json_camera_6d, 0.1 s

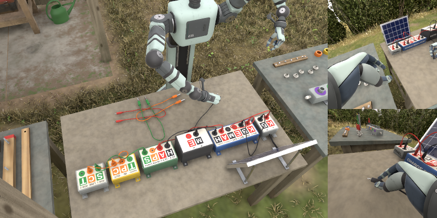R 314 -71 1514, 30 -6 95, 89 36 -26, 1, tips 11 29 105, 13 49 106, 6 38 53, -8 36 48. L 618 -362 1471, -50 67 55, -41 -74 53, 14, tips 13 -21 104, 13 -58 105, 5 -37 62, -8 -34 56. Base. Camera 1238, 0 -58 -81
{"right": {"position": [0.314, -0.071, 1.514], "rotation": [0.326, -0.931, -0.161, 0.895, 0.359, -0.265], "gripper": 0.001, "thumb": [0.011, 0.029, 0.105], "index": [0.013, 0.049, 0.106], "middle": [0.006, 0.038, 0.053], "ring": [-0.008, 0.036, 0.048]}, "left": {"position": [0.618, -0.362, 1.471], "rotation": [-0.764, -0.038, -0.644, -0.412, -0.740, 0.532], "gripper": 0.014, "thumb": [0.013, -0.021, 0.104], "index": [0.013, -0.058, 0.105], "middle": [0.005, -0.037, 0.062], "ring": [-0.008, -0.034, 0.056]}, "base": [0.000, 0.000, 0.000]}

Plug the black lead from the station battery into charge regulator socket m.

{"right": {"position": [0.315, -0.079, 1.489], "rotation": [0.316, -0.949, -0.022, 0.921, 0.312, -0.234], "gripper": 0.000, "thumb": [0.014, 0.044, 0.101], "index": [0.015, 0.036, 0.101], "middle": [0.005, 0.038, 0.053], "ring": [-0.008, 0.036, 0.047]}, "left": {"position": [0.618, -0.362, 1.471], "rotation": [-0.764, -0.039, -0.645, -0.412, -0.739, 0.533], "gripper": 0.014, "thumb": [0.013, -0.020, 0.104], "index": [0.013, -0.058, 0.105], "middle": [0.005, -0.037, 0.062], "ring": [-0.008, -0.034, 0.055]}, "base": [0.000, 0.000, 0.000]}
